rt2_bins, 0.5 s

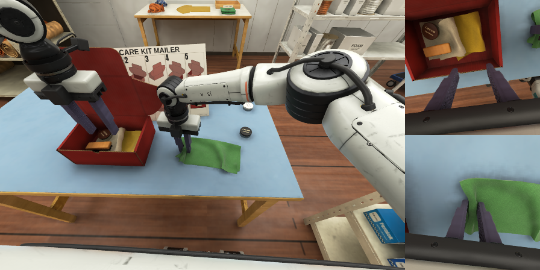R 469 89 13, 0 -4 -100, -14 -99 4, 20. L 417 310 173, 0 0 -100, 0 -100 0, 58. Base. Head 3 50. Camera 146 4 492, 64 3 -77, 5 -100 0

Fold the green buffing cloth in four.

0 128 124 128 128 129 128 230 128 128 128 128 128 128 139 128 128 128 128 128
